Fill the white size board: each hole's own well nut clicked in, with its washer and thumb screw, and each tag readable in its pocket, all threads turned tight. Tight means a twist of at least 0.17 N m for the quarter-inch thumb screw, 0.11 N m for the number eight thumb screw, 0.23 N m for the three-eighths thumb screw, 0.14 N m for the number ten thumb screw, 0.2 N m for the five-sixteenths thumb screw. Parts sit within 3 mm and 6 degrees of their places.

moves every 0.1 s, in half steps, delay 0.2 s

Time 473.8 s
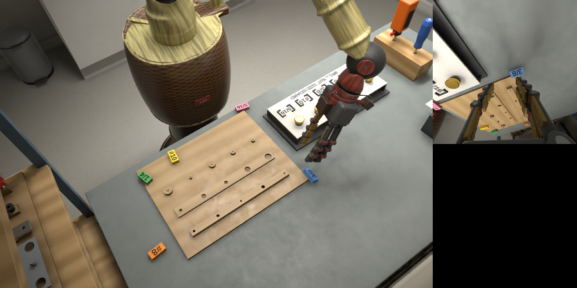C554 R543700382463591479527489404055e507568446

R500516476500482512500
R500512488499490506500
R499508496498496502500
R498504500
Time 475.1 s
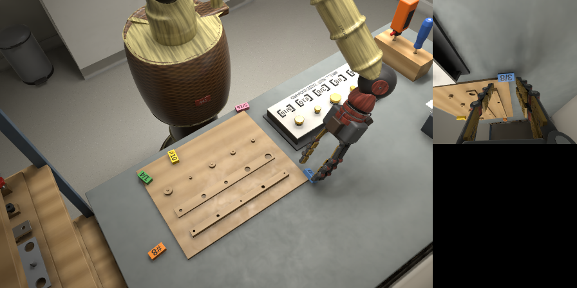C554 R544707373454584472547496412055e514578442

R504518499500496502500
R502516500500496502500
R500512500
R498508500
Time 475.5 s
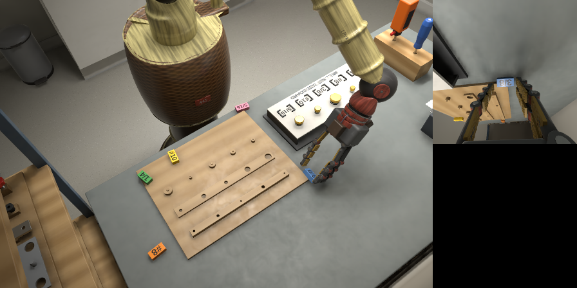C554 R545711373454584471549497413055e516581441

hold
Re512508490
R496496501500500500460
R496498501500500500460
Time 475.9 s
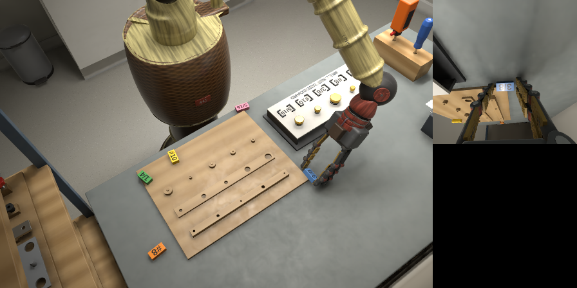C554 R546713373453583470550497413054e517583441

R496496501500500500460
hold
R496498503500500500460
R496498503500500500460
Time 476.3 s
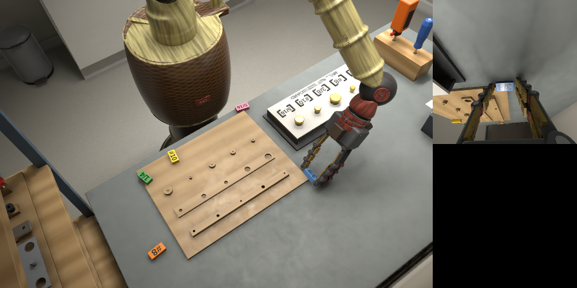C554 R546713373453583470550497414050e517583441

R498498502500500500490
R498498502502500500490
R498498500502500500490
hold
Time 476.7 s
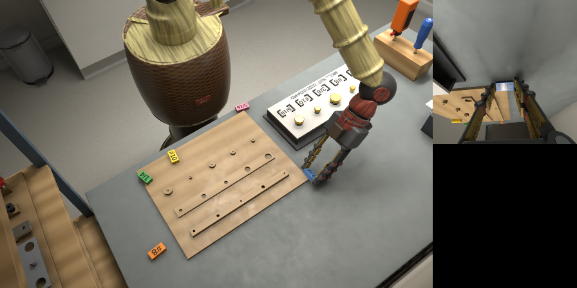C554 R546713373453583470550497414043e517583441

hold
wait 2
R496494501
R496490501
R496482501
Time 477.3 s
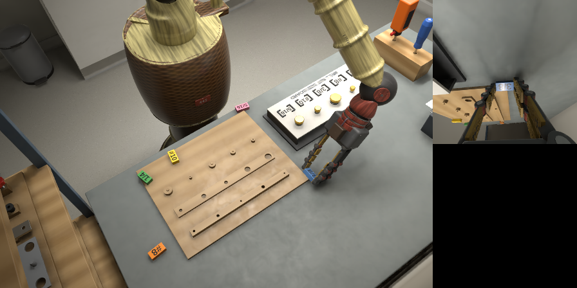C554 R546713373453583471550498414043e517583441

R498476502
R499470508502496500500
R501470518504490499500
R506468534508482499500
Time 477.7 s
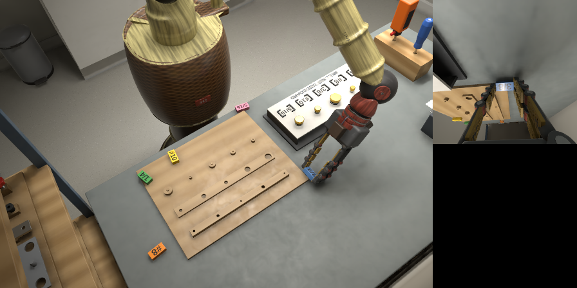C554 R546711373453583471550498414043e516581441

R508466547514474500500
R513464567520462499500
R516464582524454498500
R518462594526446498500
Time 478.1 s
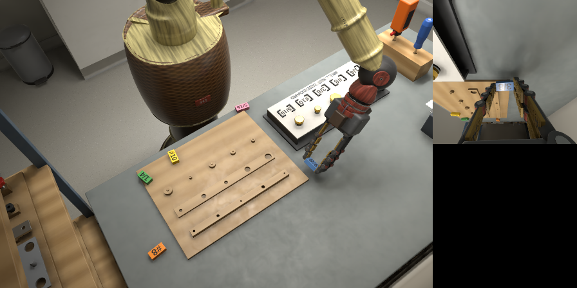C554 R547705379457585470560502420043e514574446

R522460602526440500500
R522462604526436500500
R524464605524436498500
R524470603524436496500
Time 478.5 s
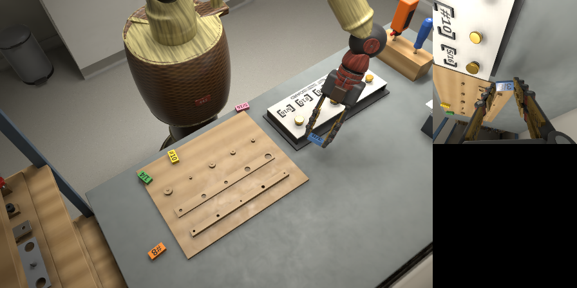C554 R551698397469590470585512449043e508561457

R522476606520436497500
R522486604518434497500
R522492604515434495500
R521500596513438496500
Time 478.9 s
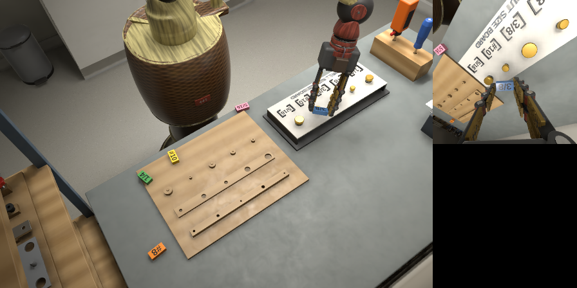C554 R556692418483595473599515493043e502551469

R517506586510446496500
R514514569508456497500
R511516553506466497500
R506518535504476497500
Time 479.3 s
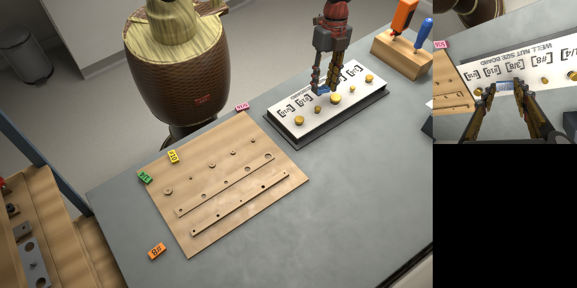C554 R560692437497597476592512536043e498546478

R504516522504486497500
R500512510
R498508502
R496504501
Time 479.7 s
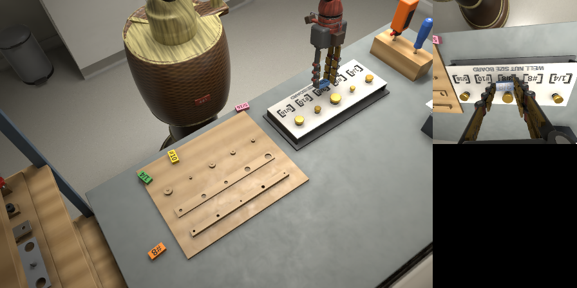C554 R562696445502598478584510553043e498546481

hold
hold
hold
hold
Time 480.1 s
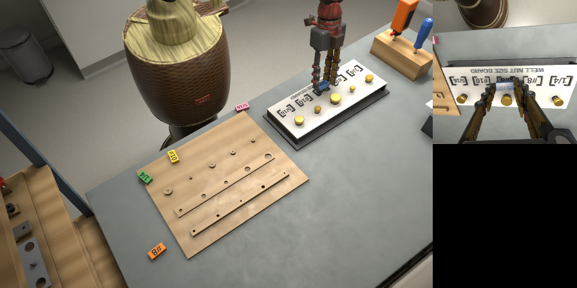C554 R562698445503598479584509553043e499547480

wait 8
R498500500
R498504500498500500500
R496508501
R496508503
R498508502
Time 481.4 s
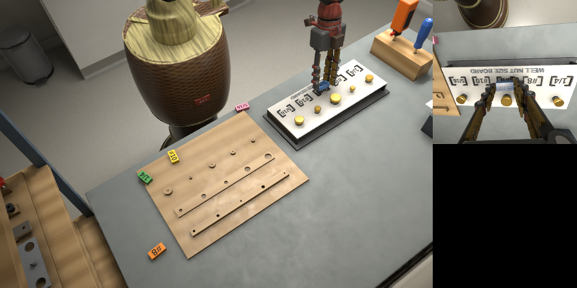C554 R562699445502598478584510553043e500547480

R498504500
R498500502
hold
R497496507
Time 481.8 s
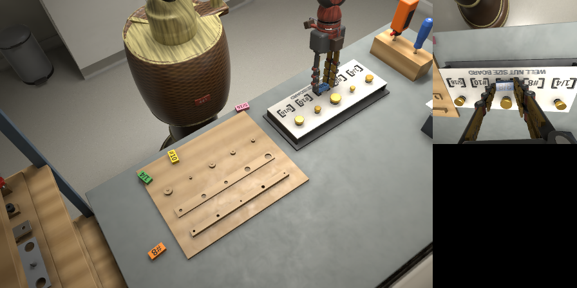C554 R562701445502598478584510553043e501549480

R497498507
R499498506502500500500
R499498504508498501500
R498500500514498502500
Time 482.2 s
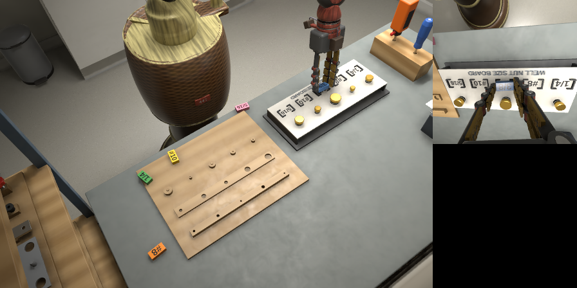C554 R562701446503597478584510553043e501549480

R498500498520500501500
R498500498523500502500
R498500498523500502500
R498502498516500501500
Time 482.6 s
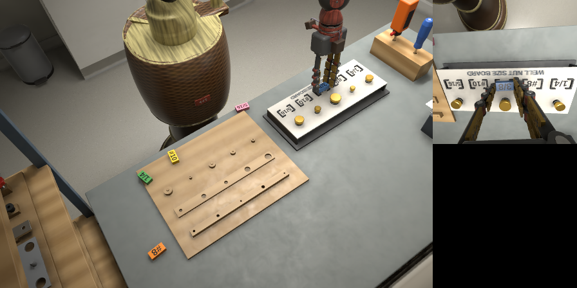C554 R562701446502599486584506554043e502549477

R498500500512500500500
R498500500
R498500500
hold
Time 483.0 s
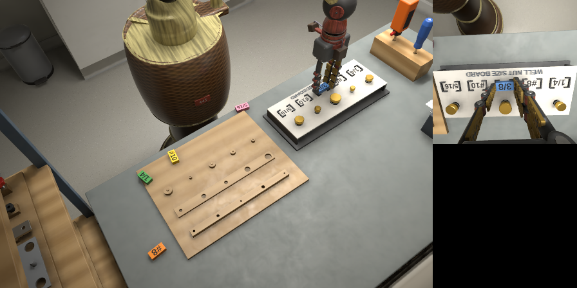C554 R563702445500600499584501554043e503550472

R496498501
hold
hold
R498498500500500500510
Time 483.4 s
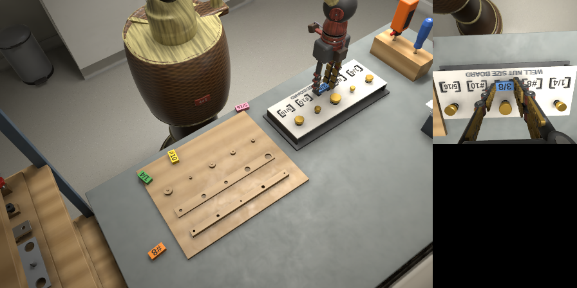C554 R562702445500600500584500554043e503550472

R498498500500500500509
hold
hold
hold
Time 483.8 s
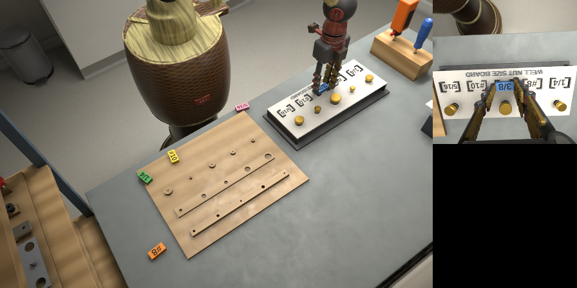C554 R562702445500600500584500554045e503550472

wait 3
R496492501
R496490501
R498486500
R496486503500500500503
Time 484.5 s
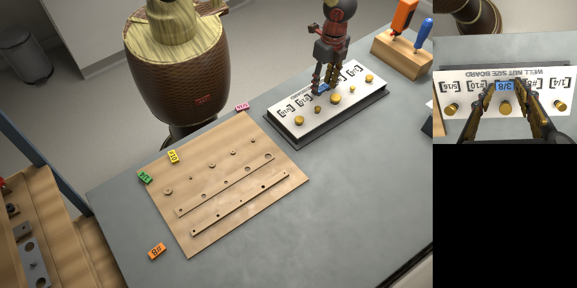C554 R562702445500600500584500554052e503550472

R490482502
R478482500500502500500
R459480499500504500500
R441484498500506500500
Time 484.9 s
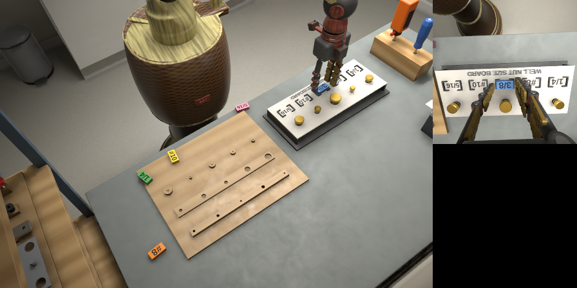C554 R562700445500600500584500554052e501549472

R420488495500508500500
R404494494500510500500
R391498494500510500500
R382504496500512502500
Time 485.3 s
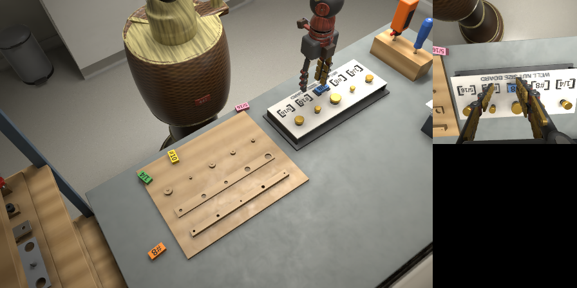C554 R551697444500600500586500551055e494544473

R379508494500512502500
R379512494500512502500
R381516494500512502500
R387518493498512502500
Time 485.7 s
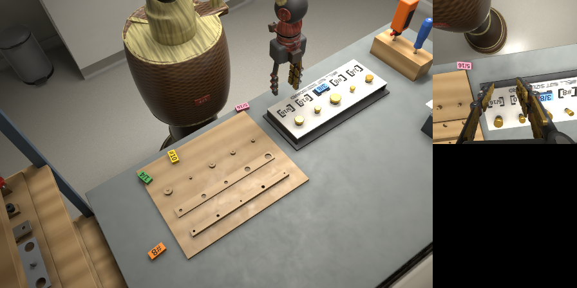C554 R529698442501600500590499544055e482540473

R400520495498510502500
R416522496498508502500
R439522498500506502500
R457518497
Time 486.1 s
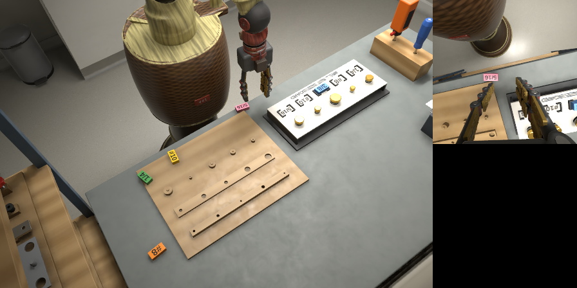C554 R507702440501600500593499537055e473539471

R475512498498502502500
R488508500
hold
R498500500500500500500
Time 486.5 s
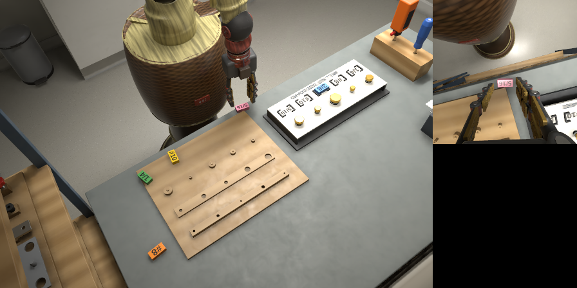C554 R497707440500600500594500534055e471540468

hold
hold
hold
R498500502
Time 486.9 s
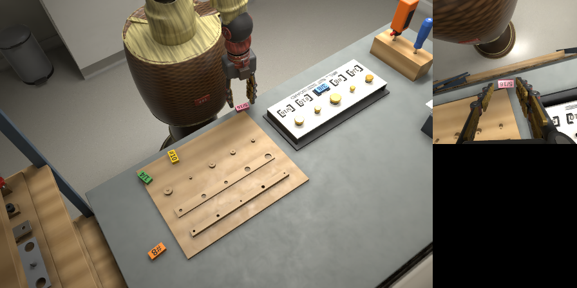C554 R497707440500600500594500534055e472540467

R500506502
R500512500
R500516500
R500516500500500498500
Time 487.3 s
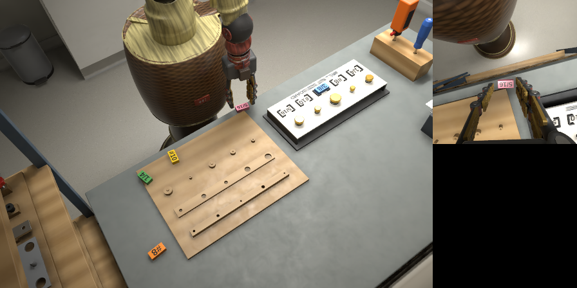C554 R497709440500600500594500534055e472541467

R502514500
R500512500
R498508500
hold
